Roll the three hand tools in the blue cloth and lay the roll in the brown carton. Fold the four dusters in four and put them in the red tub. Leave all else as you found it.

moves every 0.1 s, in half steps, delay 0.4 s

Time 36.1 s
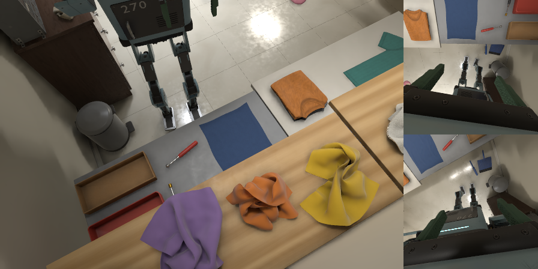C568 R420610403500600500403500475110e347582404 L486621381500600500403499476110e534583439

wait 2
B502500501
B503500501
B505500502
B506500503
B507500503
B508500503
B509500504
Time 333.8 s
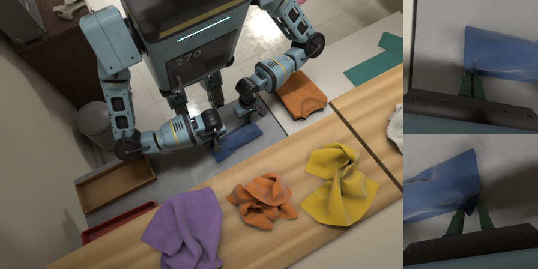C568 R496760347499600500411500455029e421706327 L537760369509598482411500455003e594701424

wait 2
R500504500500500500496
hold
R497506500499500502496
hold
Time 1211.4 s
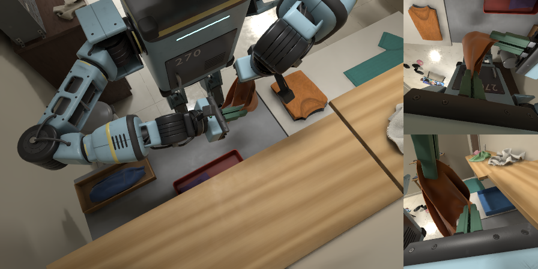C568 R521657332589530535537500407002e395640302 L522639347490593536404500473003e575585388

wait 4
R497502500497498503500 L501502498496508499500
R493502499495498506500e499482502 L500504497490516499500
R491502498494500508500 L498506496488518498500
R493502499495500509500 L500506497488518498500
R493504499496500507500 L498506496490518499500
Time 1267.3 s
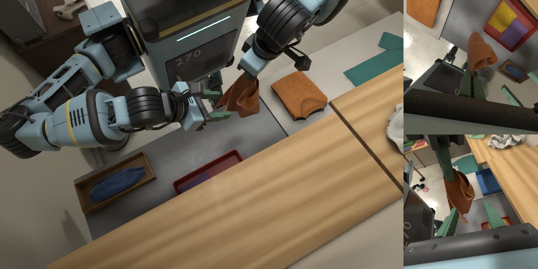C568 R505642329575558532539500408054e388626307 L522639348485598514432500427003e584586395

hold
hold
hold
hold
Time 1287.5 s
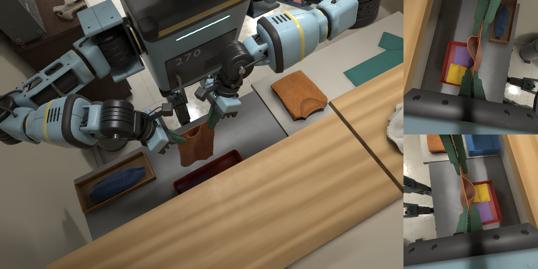C568 R476667315556583507544478413003e369634319 L495667325468587462456522587003e583609375

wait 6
R487508500 L488508498498500499500e490494494
R474516499 L476516498e478494486
R469520500497500500500 L470518498
R472520500 L472518500497500500500
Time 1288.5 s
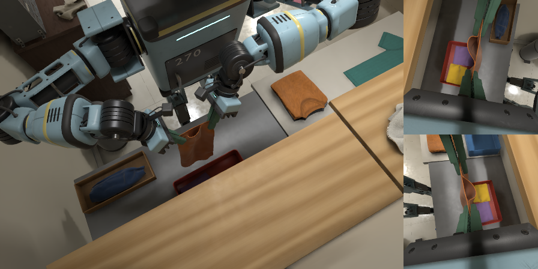C568 R476667315556583507544478413003e369634319 L495667325468587462456522587003e583609375

R474522499 L477522499
R476522498499500502500 L478522498
R477524496 L478522498498500499500
R478524495 L480524496
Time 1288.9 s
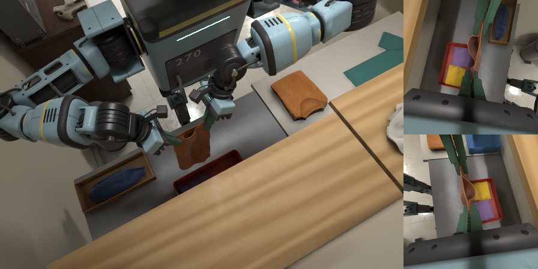C568 R472670315556583506544477413003e365636323 L491670324469587461456523587003e579609372

R480524493497500500500 L481526495498500499500
R482526493496500499500 L482526493496500499500
R482530493494500498500 L484528491496500499500
R481532492494500498500 L484530491494500498500
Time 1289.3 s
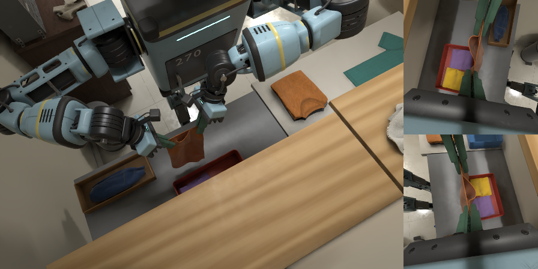C568 R466675314555583506544476413003e361638328 L486675324469586460456524587003e574611369

R484530491497500497500 L485530493494500498500e476508488
R486528491496500499500 L487530494494500498500
R492526494494500498500 L494526495494500498500
R497522495493500496500 L498522496493500496500
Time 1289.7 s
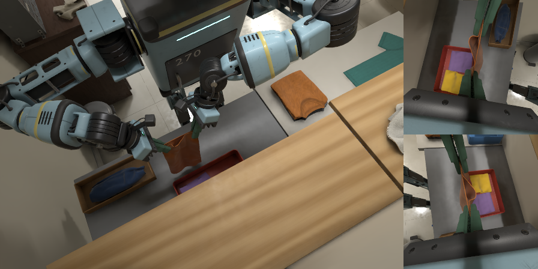C568 R462681313556583503544474414003e357640333 L481681322470586459456526586003e570614365

R502518488490500494500 L503518490491500495500
R508514481487500494500 L510516482488500493500
R513512472487500494500 L516512472485500493500
R517512467485500493500 L518512466485500493500
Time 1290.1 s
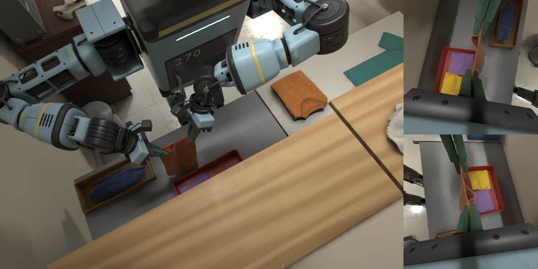C568 R459686311557582501544471415003e355641336 L479687321471585455457530585003e566616363

R520512464485500493500 L520512464487500494500
R517510464486502491500 L518512466487500494500e497502497
R515510466486500491500 L517510467485500493500
R514512470485500493500 L514512470484500491500
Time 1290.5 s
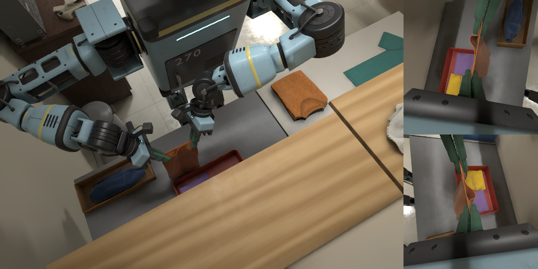C568 R461691307561579494542461418003e355641336 L480691317476582448459540582003e564618362

R513514472482500493500 L515512473484500491500
R513514472484500491500 L515514473484500491500
R512514473484500491500 L515514473484500491500
R512514473484502491500 L513516475485500493500
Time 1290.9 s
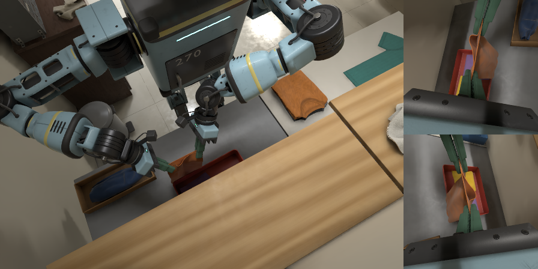C568 R465693299566574486539450423003e357642333 L485694309479577439461550577003e563619361

R512516473484502491500 L513516475485500493500
R512516473485500493500 L515516473484500491500
R513514475487500494500 L513516475485500493500
R513514475488500493500e514502483 L513516475487500494500e493514496
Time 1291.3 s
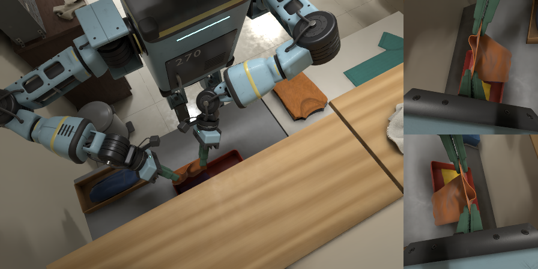C568 R468696293570568477536439430003e358643331 L488697303484570430465562570003e562623360

R512516476490500494500 L513516475491500495500
R511516475491500495500 L512516476493500496500
R511518475493500496500 L512518476493500496500
R512516473493500496500 L512518476491500495500
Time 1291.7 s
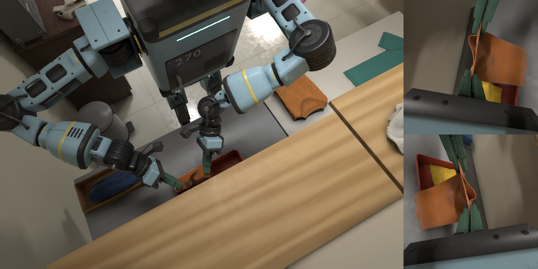C568 R471700287573561469532429437003e360645328 L491700297488563423468571563003e561628359

R512518473493500496500 L513516475491500495500
R511518478493500496500 L512516476493500496500
R506510487494500498500 L507510488
L503504497
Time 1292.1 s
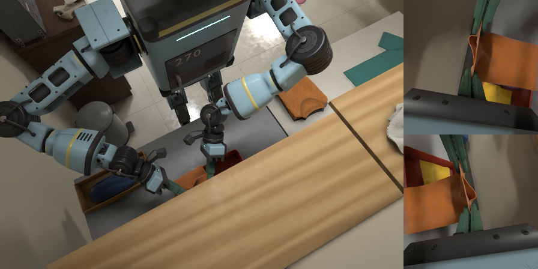C568 R473703283576556466529424442003e364646325 L493704292490558419471576558003e560631358

hold
hold
hold
hold
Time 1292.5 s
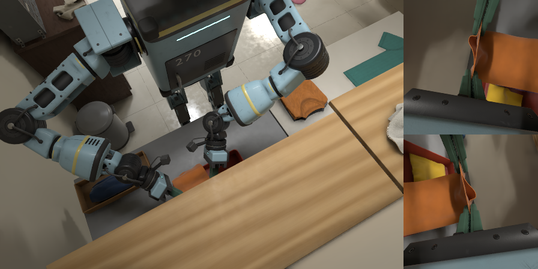C568 R476707277577552463528420446003e366649322 L496707287491554416473580554003e560635357

hold
R501500498 L501500498
R505502491498500499500 L505502491496500499500
R509506484496500499500 L509506484
R510508479494500498500 L511508481496500499500
R510506479 L511506481495500496500
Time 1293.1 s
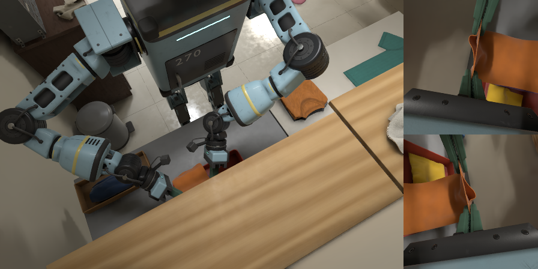C568 R476707277577552463527420446003e366649322 L496707287491554416473580554003e560635357

R510506479495500496500 L511506481495500496500e506522500
R508506481494500498500 L510506482494500498500e509528502
R508506481496500499500 L511506481e506522502
R511500478496502499500 L510502479496500499500
